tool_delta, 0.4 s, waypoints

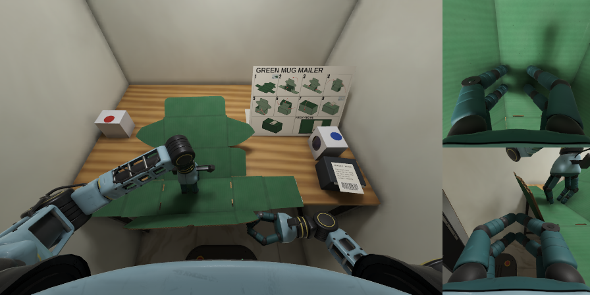R 94 571 93, -99 12 -1, -1 -1 100, 0, tips 19 -7 130, 19 6 131, -19 5 129, -19 -9 130. L -112 587 253, 1 100 0, 4 0 -100, 29, tips 18 24 132, 19 -22 132, -19 -22 131, -19 21 132. Base. Head 0 54. Camera 1385, 0 81 58, 100 0 0

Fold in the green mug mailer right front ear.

R503552488504497501500t500501499i500497499m500497499r500503499 L498502513500500500499t500500501i500501500m500501500r500503501 B501500500 E501500
